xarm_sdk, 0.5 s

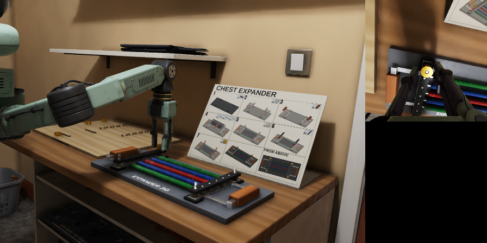R 610 -315 68, 0 0 -100, 20 -98 0, 36. Base. Camera -178 -1083 354, 75 64 -19, 66 -75 5
arm.set_servo_cartesian([609.8, -315.0, 67.6, -180.0, 0.0, 11.3])
arm.set_gripper_position(252)
base.move(0.0, 0.0, 0.0)

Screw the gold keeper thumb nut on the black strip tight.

arm.set_servo_cartesian([609.6, -315.8, 67.6, -179.8, -0.1, 75.2])
base.move(0.0, 0.1, 0.0)
